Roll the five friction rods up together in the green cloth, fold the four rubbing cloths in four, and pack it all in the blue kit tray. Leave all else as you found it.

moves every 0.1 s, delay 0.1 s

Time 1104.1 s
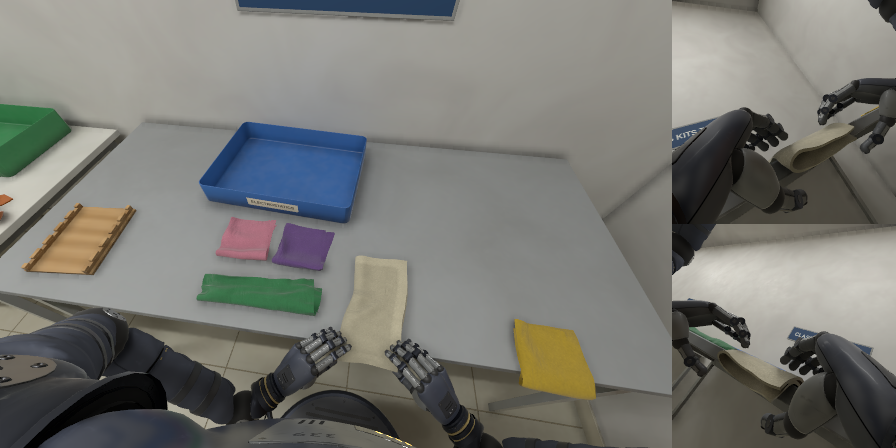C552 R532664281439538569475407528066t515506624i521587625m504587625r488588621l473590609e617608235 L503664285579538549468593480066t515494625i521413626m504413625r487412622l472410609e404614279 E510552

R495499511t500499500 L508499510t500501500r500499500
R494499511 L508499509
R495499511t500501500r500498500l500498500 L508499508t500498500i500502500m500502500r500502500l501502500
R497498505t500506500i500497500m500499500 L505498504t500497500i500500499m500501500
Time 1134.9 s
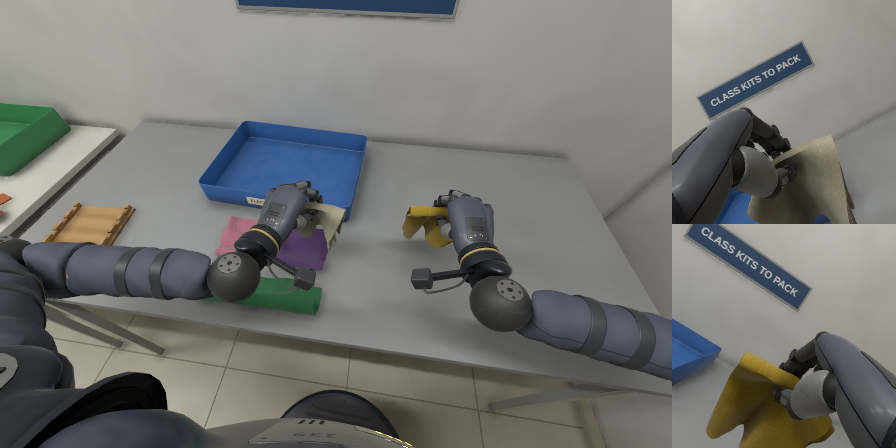C552 R552605337496570572507429570000t515541623i521557625m503556624r487551621l472553609e628582255 L489605341538568563484572432007t515463623i521442626m503441625r487447622l472446609e386583291 E510552

B500500523
B500500531
L498499500 B500500538
B500500544
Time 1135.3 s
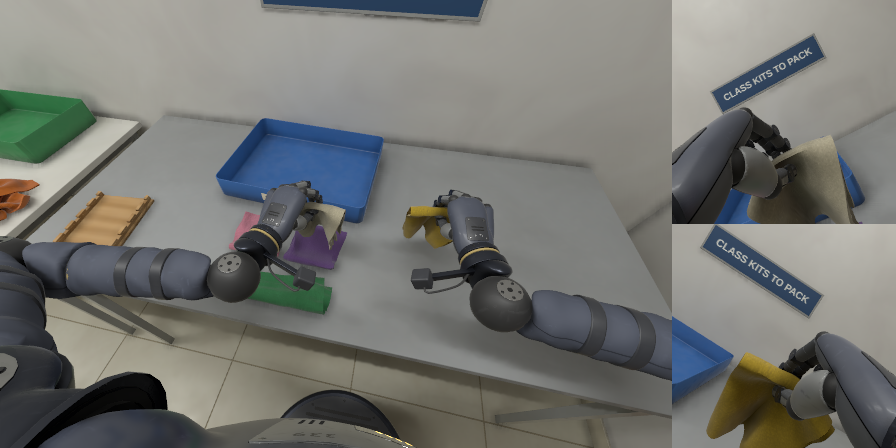C552 R552605337496570572507429570000t515541623i521557625m503556624r487551621l472553609e628582255 L489605341537568563484572432006t515463623i521442626m503441625r487447622l472446609e386583291 E510552

R499499500 B500500550
B500500556
R499500500 B500500562
B500500566
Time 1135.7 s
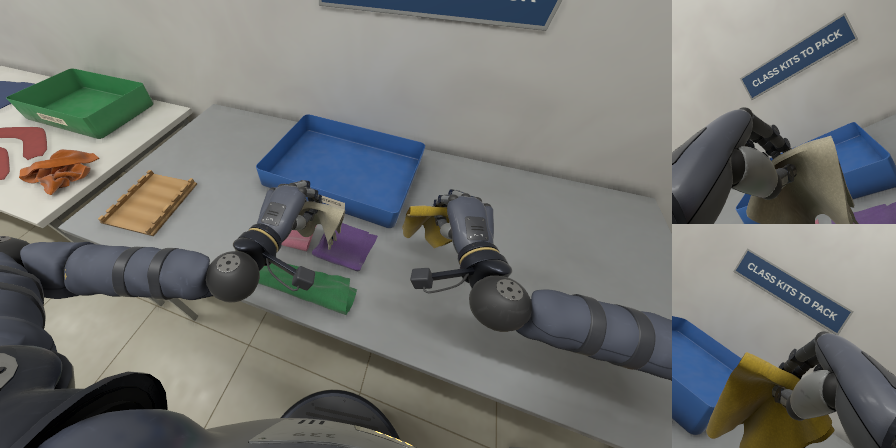C552 R552605337496569572507429570000t515541623i521557625m503556624r487551621l472553609e628582256 L489605341537568563484572432006t515463623i521442626m503441625r487447622l472446609e386583291 E510552

R499500500 L499500499 B500500571
L499500499 B500500575
L499500499500499500500 B500500578
B500500580
